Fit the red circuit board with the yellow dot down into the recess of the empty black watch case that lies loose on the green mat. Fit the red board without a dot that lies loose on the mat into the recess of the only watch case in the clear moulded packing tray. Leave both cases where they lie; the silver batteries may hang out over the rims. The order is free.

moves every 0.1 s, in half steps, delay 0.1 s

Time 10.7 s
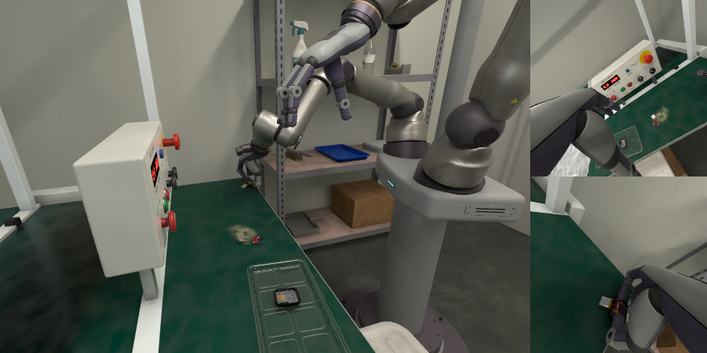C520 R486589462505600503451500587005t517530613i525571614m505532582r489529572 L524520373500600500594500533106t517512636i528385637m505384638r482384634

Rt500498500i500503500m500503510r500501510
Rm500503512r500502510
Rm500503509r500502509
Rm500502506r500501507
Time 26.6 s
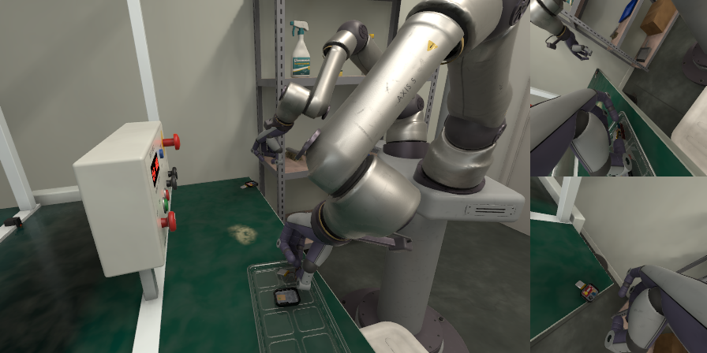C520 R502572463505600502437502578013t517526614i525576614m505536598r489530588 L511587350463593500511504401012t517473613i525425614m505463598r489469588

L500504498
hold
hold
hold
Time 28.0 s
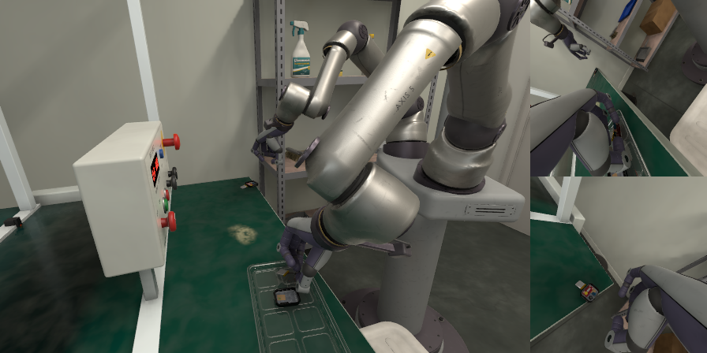C520 R502572463505600502437502578013t517526614i525576614m506536598r489530588 L511588350463593500511504401007t517469613i525429615m506463598r489469588

Lt501498499i500503498m500502495r500502495
Lm500502495
Lt500497499i500503499m500502495r500501495
Lt500497499i500503499m500502495r500501495
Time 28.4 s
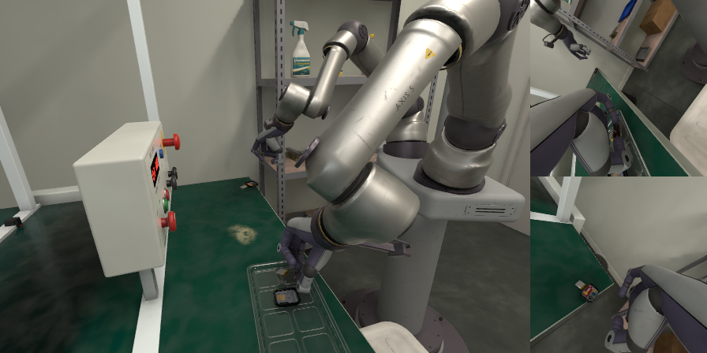C520 R502572463505600502437502578013t517526614i525576614m506536598r489530588 L511588350463593500511504401005t517469613i525431613m505465594r489471584

Lt500499499i500502500m500502495r500501495
Lt500499500m500501495r500501496
Lm500500497r500500497
Lt500499501i500501501m500496510r500497510
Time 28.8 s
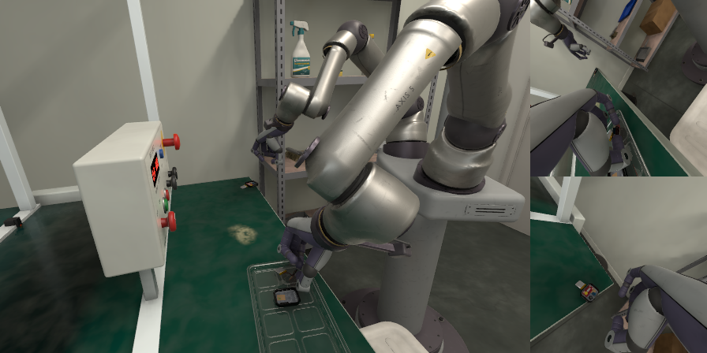C520 R502572463505600502437502578013t517526614i525576614m505536598r489530588 L511588350463593500511504401000t517467612i525433613m505467587r489472578

Lt500496500i500504501
Lt500495500
Li500504500
L498498500t500497500i500505500
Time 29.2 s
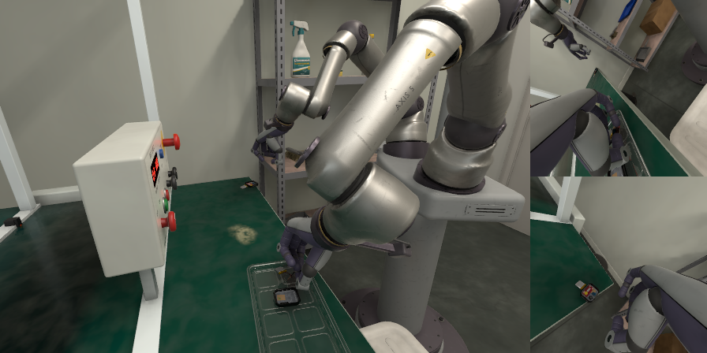C520 R502572463505600502437502578013t517526614i525576614m505536598r489530588 L511588350463593500511504401000t517463612i524437614m505463598r489469588

L498494500t500498500
L498490500t500497500i500505500
L498486501t500497500i500505500
L496482501t500496500
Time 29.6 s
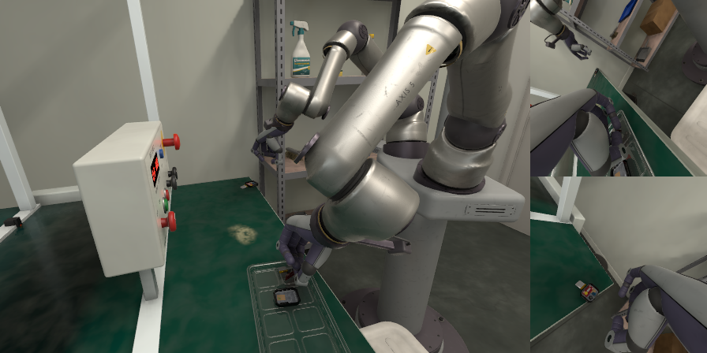C520 R502572463505600502437502578013t517526614i525576614m506536598r489530588 L510586350462593500511504401000t517459613i524443614m506463598r489469588

L494476501t500496500
L494470501
L494466501t500497500
L496470501502498499500t500497500
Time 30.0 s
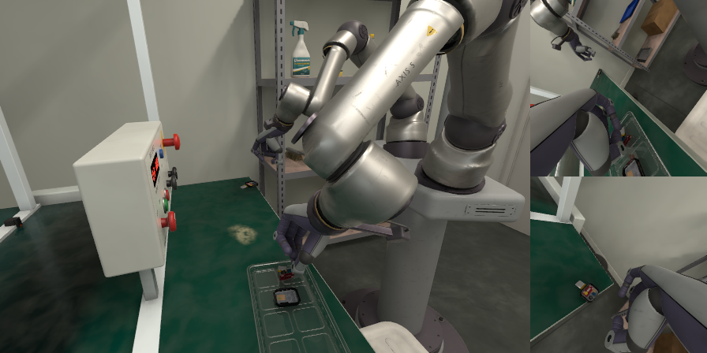C520 R502572463505600502437502578013t517526614i525576614m506536598r489530588 L509580350462593500511504401000t517457613i523444614m506463598r489469588

hold
L498496500500500500500t500500499
Lt501499498i500503498m500501498r500501497
Lt501500498m500502495r500502495
L500496500m500502495
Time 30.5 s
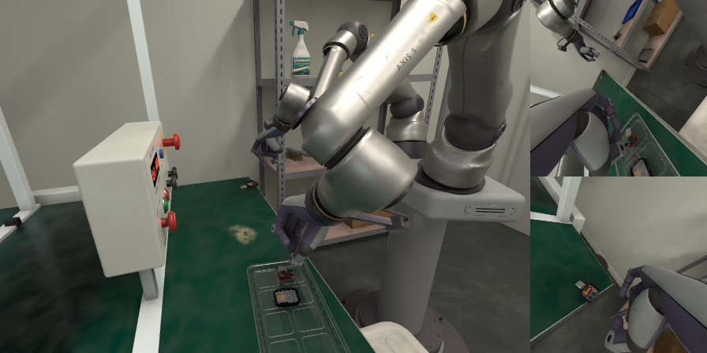C520 R502572463505600502437502578013t517526614i525576614m506536598r489530588 L509578350463593500511505401000t517456613i523445614m506464597r489470587

L500484500t500499499m500502495r500501495
L500472500m500502495r500501496
L500470500r500500496
L500474500r500500497
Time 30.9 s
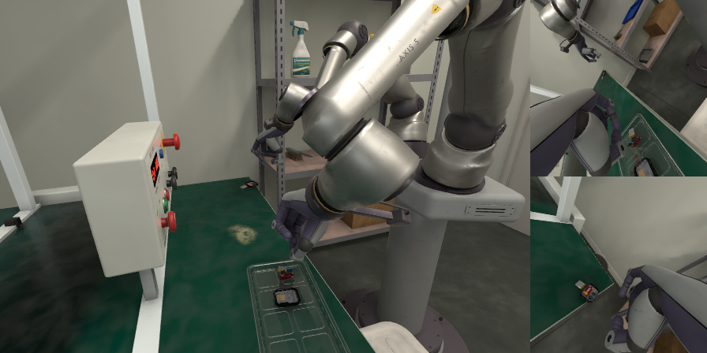C520 R502572463505600502437502578013t517526614i525576614m505536598r489530588 L509575350463593500511505401000t517457613i523445614m506466591r489471582

L500484500m500500499
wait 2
Li500501500
Lt501502505i500494509
Lt502518519i502475523m500499503r500500502
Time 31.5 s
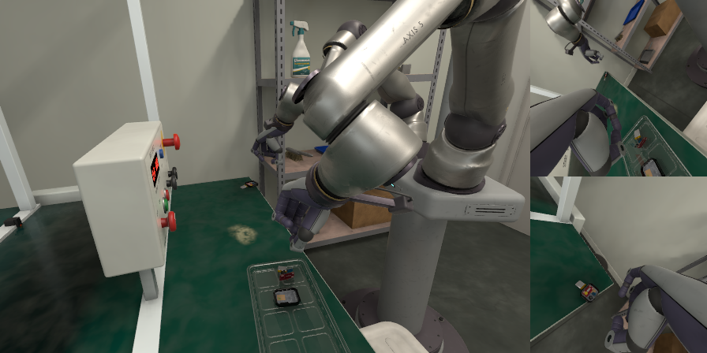C520 R502572463505600502437502578013t517526614i525576614m506536598r489530588 L509571350463593500511505401000t517457613i523445614m505467589r489471579

Lt500539524i504453524m500498507r500499505
Lt498549516i504452513m500497509r500499508
Lt498533506r500498507
Lt501516499r500499505
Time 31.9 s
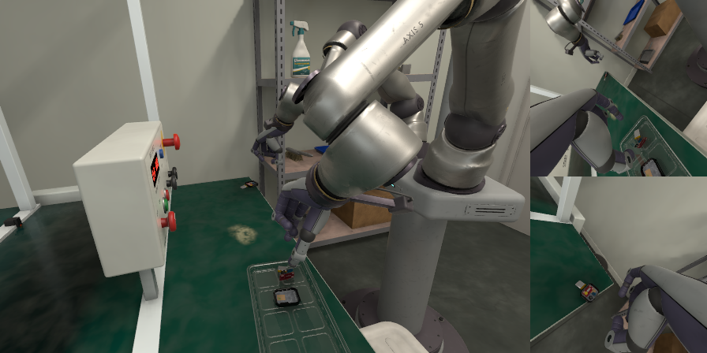C520 R502572463505600502437502578013t517526614i525576614m505536598r489530588 L509571350463593500511505401054t517501637i527397640m505464597r489470585

Lt500507498i500494499
hold
Li500496499
hold
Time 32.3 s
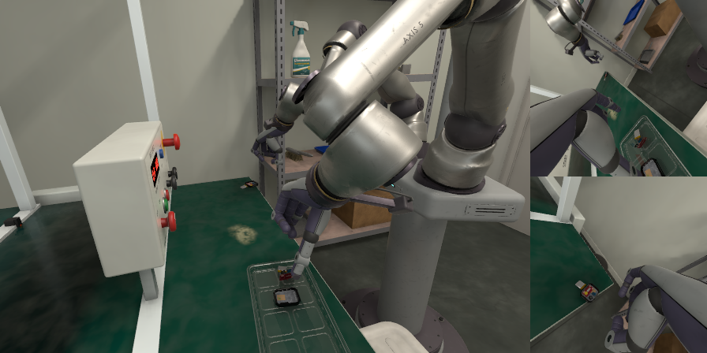C520 R502572463505600502437502578013t517526614i525576614m505536598r489530588 L509571350463593500511505401070t517512635i528387638m506464598r489470588

L500500500500498498500t500491501i500504500
L499500498505490497500t500485502i499511501
L497500495510480494500t500483501i499513500
L498502491515468489500t500486500i499512500
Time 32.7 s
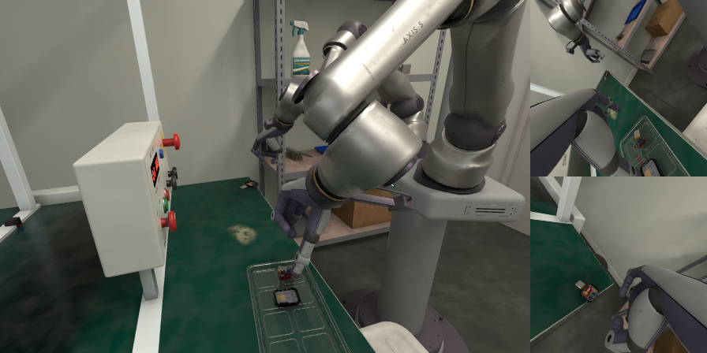C520 R502572463505600502437502578013t517526614i525576614m506536598r489530588 L508571350465594501516507402056t517501637i528394638m506464598r489470588

L498500493520462486500t500488500i499511500
L498500493520460484500t500487500i499512500
L498502493520458486500t500486500i499512500
L499502494520458486500t500489500i499511500
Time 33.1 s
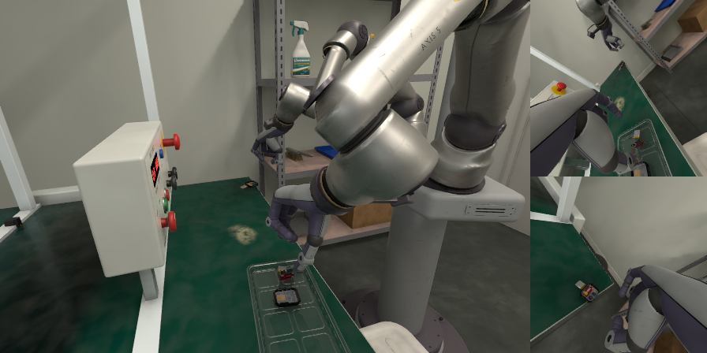C520 R502572463505600502437502578013t517526614i525576614m506536598r489530588 L508572349473596505541516410036t517487637i526407638m506464598r489470588

L499500494520460486500t500498500i499511500
L499502494520460486500t500495499i499508499m500501499r500500498
L499502494520458486500t500501500i500502500m500500501r500499500
L499500494520458484500i500501500r500500501
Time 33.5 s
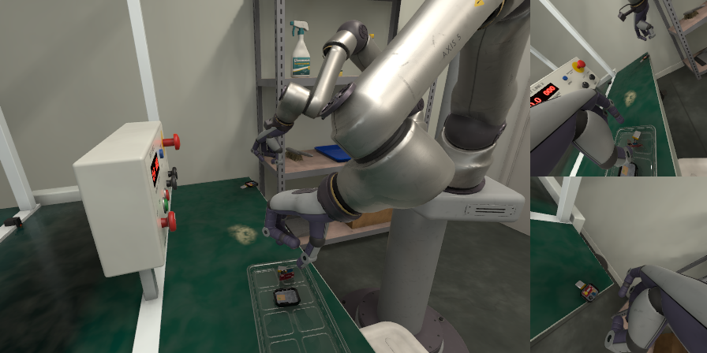C520 R502572463505600502437502578013t517526614i525576614m505536598r489530588 L508572348482597513571522433018t516477636i525421638m506464598r489469587

L499500494520458484500t501491499i499512498m500501498r500501498
L499502494520458486500t500498500i500502500m500499500r500500501
L501502496520460486500t500491499i499507499m500500498r500500498
L501502496520460486500t499503501i500494501m500499501r500500501
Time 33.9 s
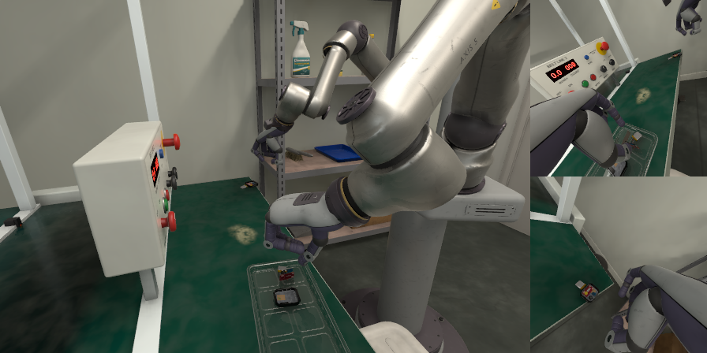C520 R502572463505600502437502578013t517526614i525576614m506536598r489530588 L509572347487596524590521463012t517473636i524426637m506464598r489470588

L499504496518460486500m500500501r500500501
L499504496518458486500
L501504496520458486500t500502500
L503504497520460486500
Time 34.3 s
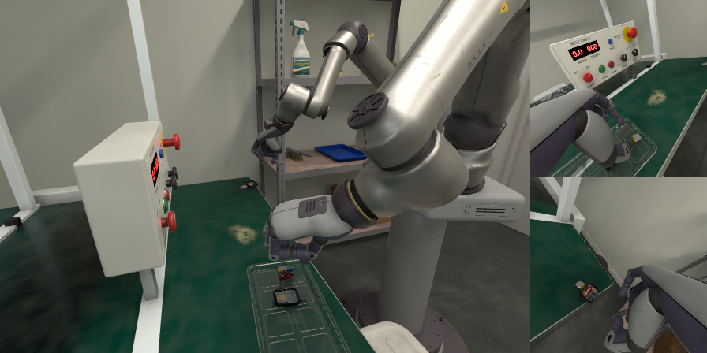C520 R502572463505600502437502578013t517526614i525576614m506536598r489530588 L508573347489594533598515490016t516475637i525422638m506464598r489470588

L502506499520460484500
L500508500520458484500
L500508500518460486500
L500506500513470491500
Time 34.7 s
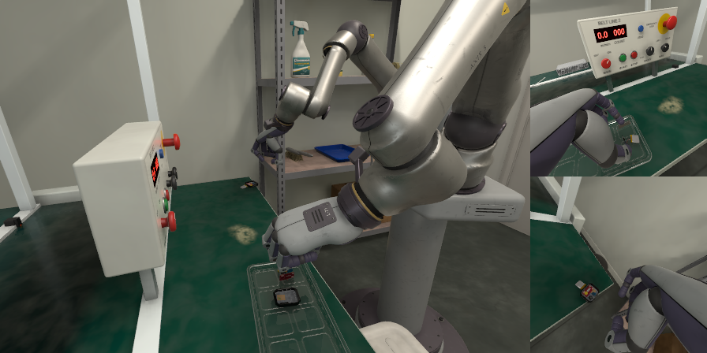C520 R502572463505600502437502578013t517526614i525576614m505536598r489530588 L509574347487588545596500527017t516476637i525422638m506464599r489470588

L501506502508484494500
hold
L500502500500498498500
hold
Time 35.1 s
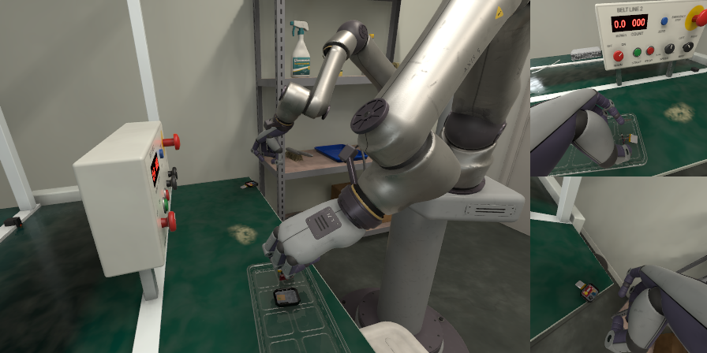C520 R502572463505600502437502578013t517526614i525576614m505536598r489530588 L509575347486587548593495537017t516476637i525422638m506464599r489470588

hold
hold
L498506500500492502500
L494514499500484502500
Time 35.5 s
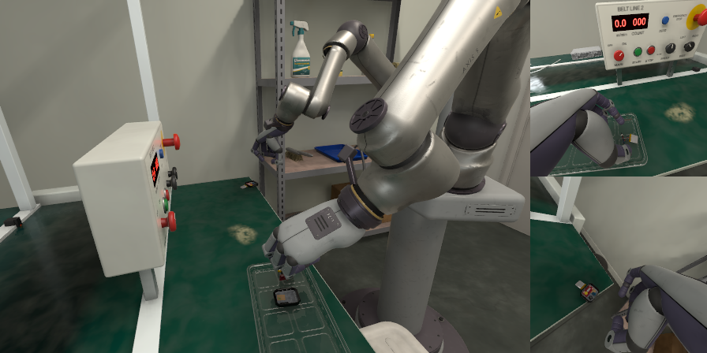C520 R502572463505600502437502578013t517526614i525576614m505536598r489530588 L509575347485587547592495538017t516476637i525422638m506464599r489470588

L495522497500488500500
L495524497
L496526499
L498524500
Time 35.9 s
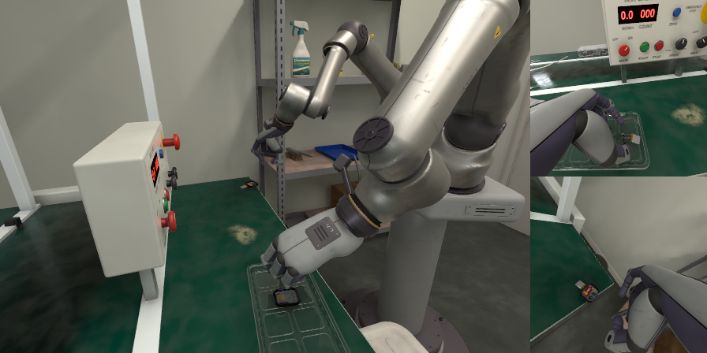C520 R502572463505600502437502578013t517526614i525576614m506536598r489530588 L507581346482587546590495544017t516476637i525422638m506464599r489470588

L500522500
L500518500
L500512500
L500508500
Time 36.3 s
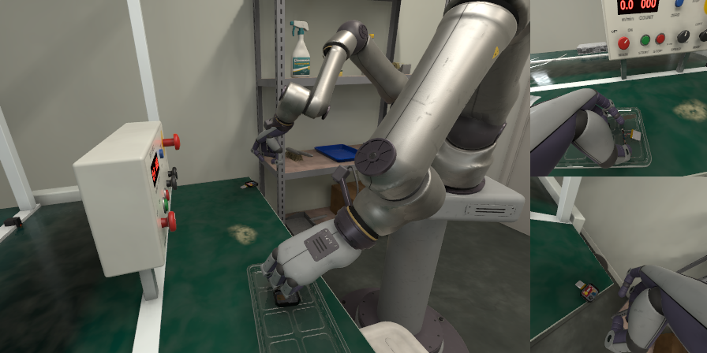C520 R502572463505600502437502578013t517526614i525576614m506536598r489530588 L507584346482587546590495544017t516476637i525422638m506464599r489470588

L500506500
L500506502
hold
hold
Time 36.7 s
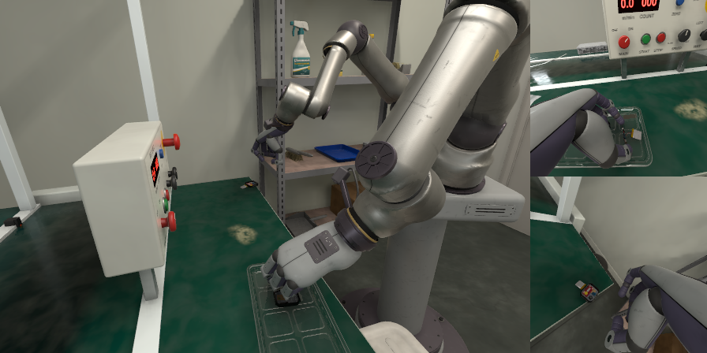C520 R502572463505600502437502578013t517526614i525576614m505536598r489530588 L507585346482587546590495544017t517476637i525422638m506464599r489470588

L500504502t499495500i499505500
L500502500
Lt499495500
L498502500500498502500t499495500i500505500
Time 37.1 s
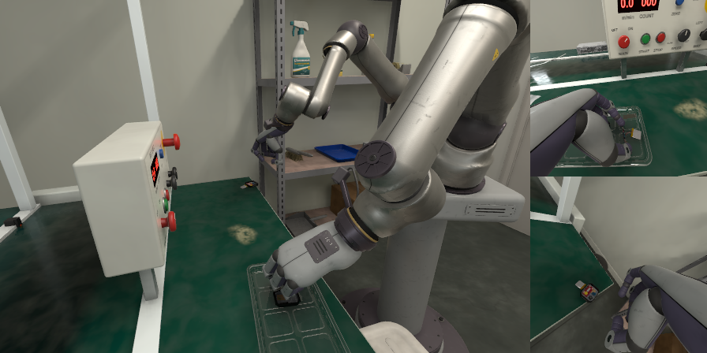C520 R502572464505600502437502578013t517526614i525576614m505536598r489530588 L507585346482587547590495544012t518473637i524427638m506464599r489470588

Lt499495500i500505500
L500502500t499495500i500505500
Lt499497499i500501499
Lt499493498i500505498m500501498r500500497
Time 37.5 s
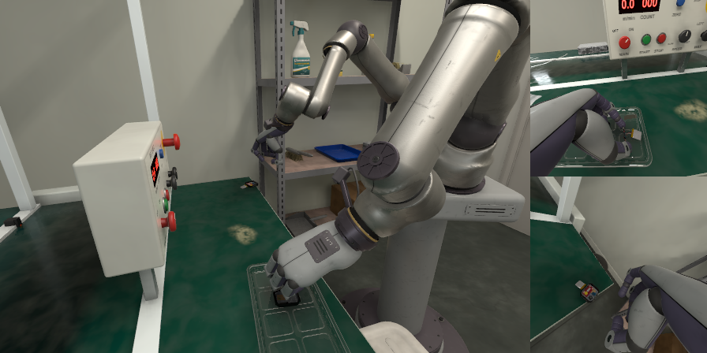C520 R502572463505600502437502578013t517526614i525576614m505536598r489530588 L507585346481587546589495545008t518471638i524430639m505464599r489470588

Lt499491497i499508497m500502495r500502495
Lm500502495
Lm500502495r500501495
Lm500502495r500501495
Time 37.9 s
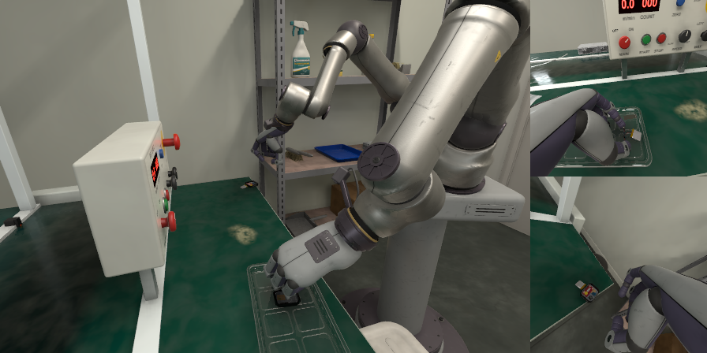C520 R502572463505600502437502578013t517526614i525576614m506536598r489530588 L507585346481587546589496545006t517470636i524430638m506466594r489471584

Lt500493499m500502495r500501495
Lm500502495r500501495
Lm500501495r500501495
Lm500501495r500501495
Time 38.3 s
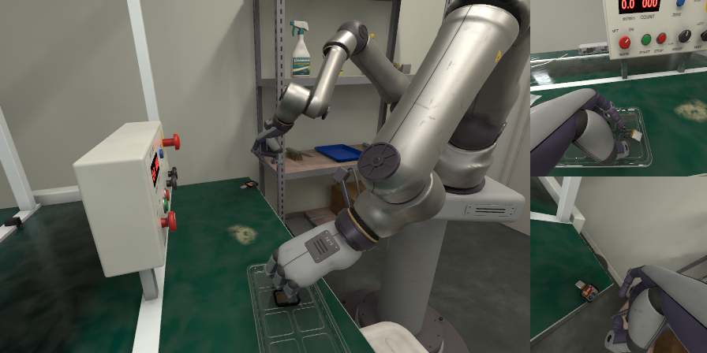C520 R502572463505600502437502578013t517526614i525576614m506536598r489530588 L507585346481587546589496545004t517469637i524431638m505468588r489472577

Lm500501495r500500495
L500498500m500501495r500500496
L500494502
L500486502t501494499i499506499m500499497r500499498
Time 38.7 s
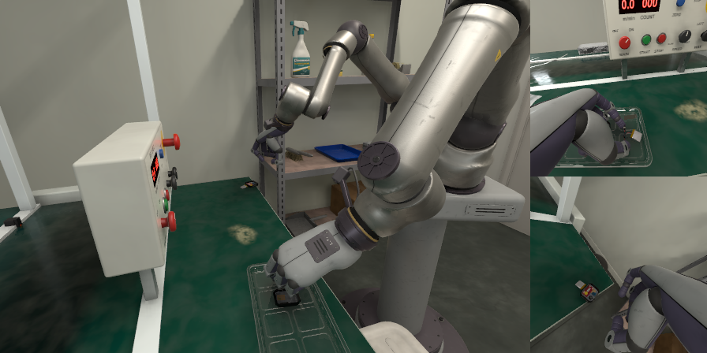C520 R502572463505600502437502578013t517526614i525576614m506536598r489530588 L507584346481587546589496545003t516469637i524431638m505469581r489473571

L499482504t502497499i500503499m500499500r500499500
L497476503m500499504r500499503
L497470503m500499506r500500505
L499466506500502500500t502497500m500499506r500500505
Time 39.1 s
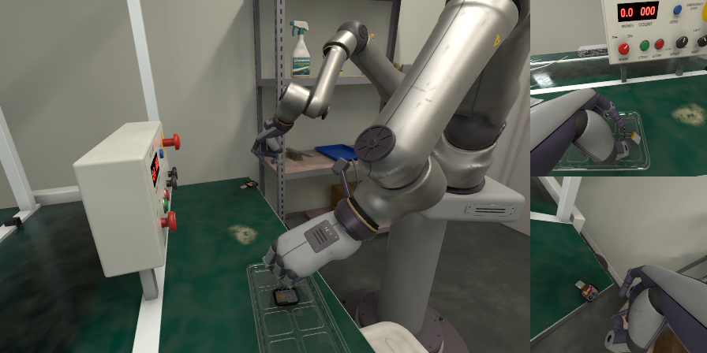C520 R502572463505600502437502578013t517526614i525576614m505536598r489530588 L507580347481587546589496545004t517469636i524430638m506468583r489472573

L497464505500504500500
L494468507501510496500m500499502r500499503
L493470504500518490500
L492476508499520485500
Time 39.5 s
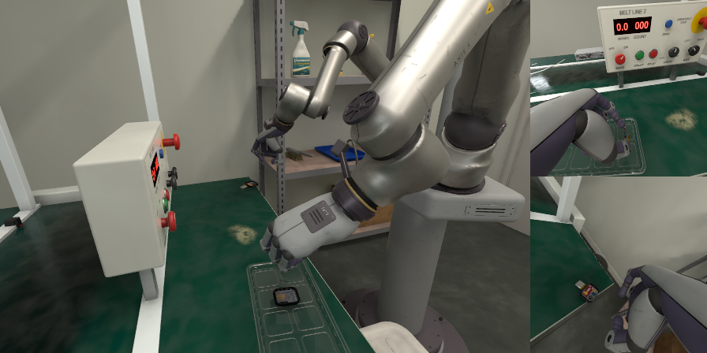C520 R502572463505600502437502578013t517526614i525576614m506536598r489530588 L506572348487587548592493538005t517470637i524430637m506467587r489471578

L491480510496520483500
L489484512493518480500
L487486513491518479500
L488490518487516476500
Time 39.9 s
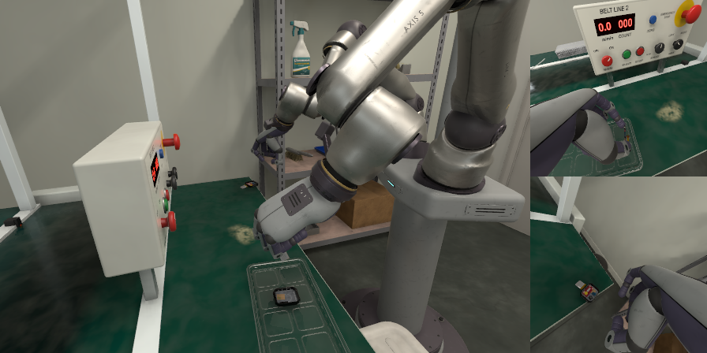C520 R502572463505600502437502578013t517526614i525576614m505536598r489530588 L505568351507589545595481525005t517470637i524430637m505467588r489471578

L487494520483516475500
L487496520479516476500
L487498520475516475500
L489498520473514477500
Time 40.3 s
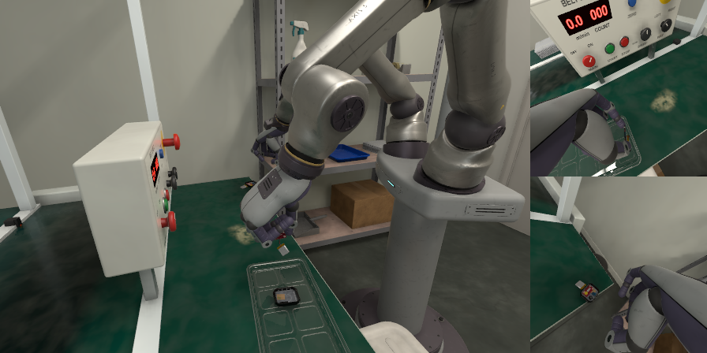C520 R502572463505600502437502578013t517526614i525576614m505536598r489530588 L504568354528592529592466518005t517470637i524430637m506467588r489471578

L487500520471514476500
L489500518470514480500
L489500518467514482500
L491498519466512486500
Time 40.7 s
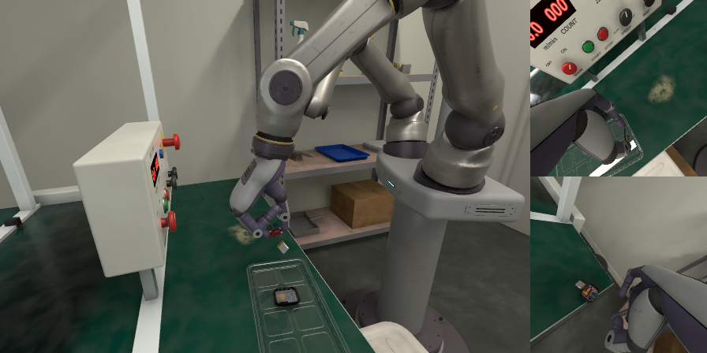C520 R502572463505600502437502578013t517526614i525576614m505536598r489530588 L502567357544590505588456518005t517470637i524430637m506467588r489471578

L491500519466512488500
L493500519464512489500
L493502519463510491500
L493502519463510493500
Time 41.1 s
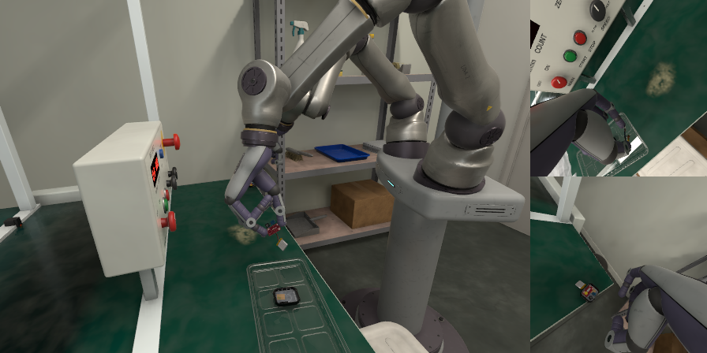C520 R502572463505600502437502578013t517526614i525576614m505536598r489530588 L501567360550583478586454523005t517470637i524430637m506467588r489471578

L494500517464512497500
L496502517463512499500
L497502520463512501500
L497502520466512506500
